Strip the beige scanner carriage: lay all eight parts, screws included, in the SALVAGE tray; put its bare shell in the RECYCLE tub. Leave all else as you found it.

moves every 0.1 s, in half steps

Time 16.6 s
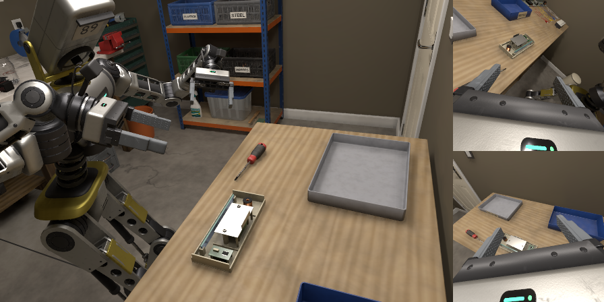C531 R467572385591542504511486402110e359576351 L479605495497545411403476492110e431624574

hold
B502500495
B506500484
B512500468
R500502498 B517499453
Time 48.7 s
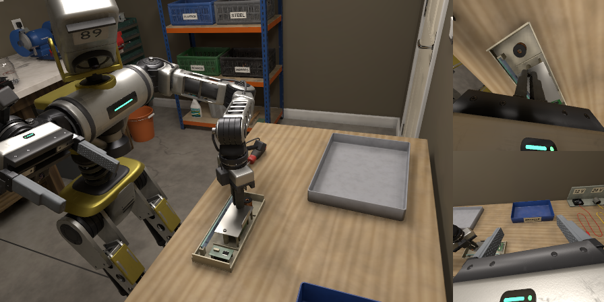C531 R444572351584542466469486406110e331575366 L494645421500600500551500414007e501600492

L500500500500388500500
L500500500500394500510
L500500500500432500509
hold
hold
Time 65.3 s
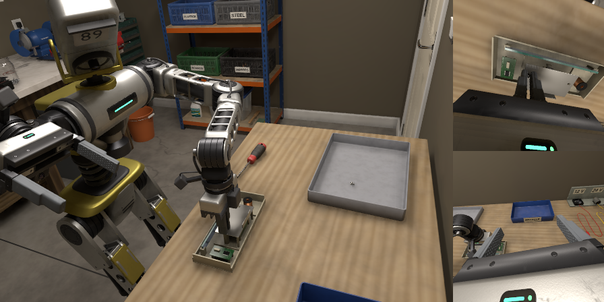C531 R444572351584542466469486406110e331576365 L485646400500600500527500596007e493591472

L500500502500388500500
L500500502500388500500
L500500500500388500500
L500500500500386500500
L500500500500386500500
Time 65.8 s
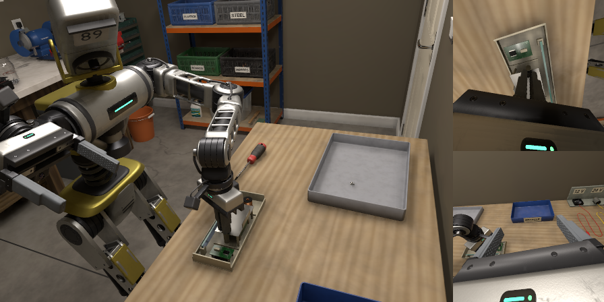C531 R444572351584542466469486406110e331576365 L485646400500600500430500571007e492593472

L500500500500388500500
L500500500500388500500
L500500500500388500500
L500500500500388500500
L500500500500388500500
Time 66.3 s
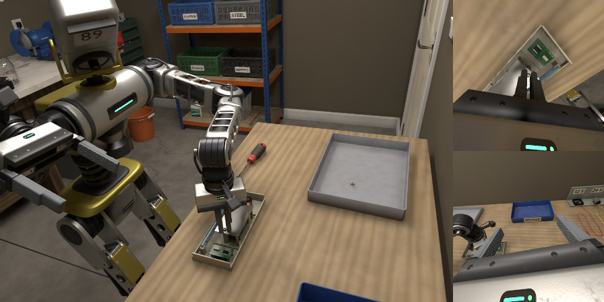C531 R444572351584542466469486406110e331576365 L486646400500600500403500476007e492594472

L498500500500386500500e498512502
L498500500500386500500
L500500500500388500500
L500500500500388500500
L500500500500388500500
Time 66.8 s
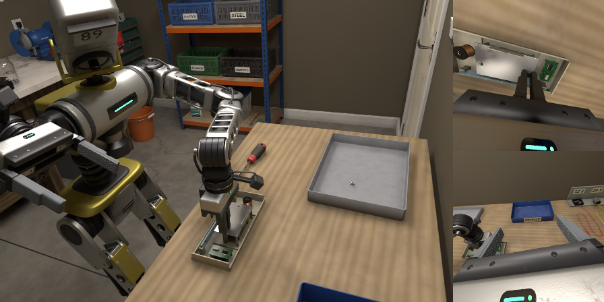C531 R444572351584542466469486406110e331576365 L485646400500600500472500404007e492597472

L498500498500388500500e494518499
L498500498500388500500
L500500500500388500500
L500500500500388500500
L500500500500386500500
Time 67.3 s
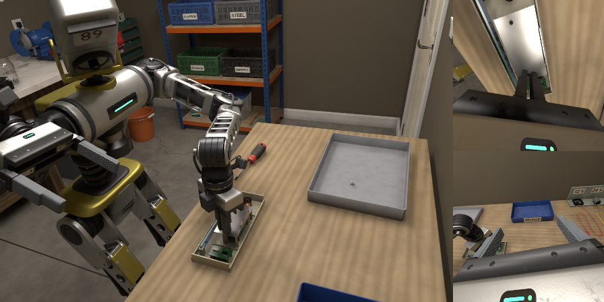C531 R444572351584542466469486406110e331576365 L485646400500600500569500428007e491601472

L500500500500394500510
L500500500500434500509
L500500500500484500500
L500500500500542500500
L500500500500588500500
